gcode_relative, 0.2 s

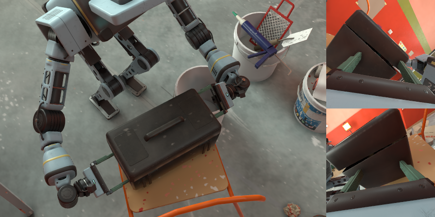R 582 -423 617, 18 97 -14, 93 -22 -30, 105. L 644 0 651, -13 -97 22, -82 23 52, 105. Camera 1070 -650 1975, -35 34 -87, 71 71 -1

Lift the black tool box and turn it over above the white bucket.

T1 G91 G1 X1.9 Y10.7 Z14.2 A0.0 B0.0 C0.0 S104.8
T2 G91 G1 X-2.3 Y10.7 Z15.0 A0.7 B-0.2 C-0.1 S105.8
